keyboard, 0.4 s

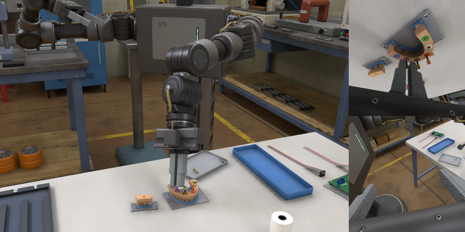R -271 140 1212, 89 42 -18, -15 -10 -98, 110. L 8 431 685, -6 86 -51, 85 -23 -48, 6. Camera 480, 0 37 93, 100 0 0

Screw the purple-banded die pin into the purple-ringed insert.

L> k2 e40 l24
